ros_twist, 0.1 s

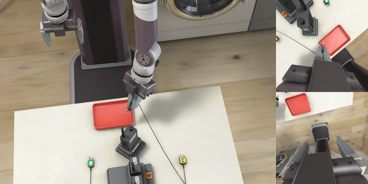R 342 -76 265, 0 0 -100, 0 -100 0, 94. L 514 123 109, 24 -26 -94, -76 -65 -1, 8. Camera 1241 127 1455, -50 1 -87, 9 100 -4

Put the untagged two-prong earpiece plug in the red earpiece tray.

right_twist: {linear: {x: -0.004, y: -0.004, z: 0.001}, angular: {x: 0.00, y: 0.00, z: 0.00}}
right_gripper: {position: 0.094}
left_twist: {linear: {x: -0.052, y: -0.110, z: -0.058}, angular: {x: -0.01, y: -0.01, z: -0.61}}
left_gripper: {position: 0.000}
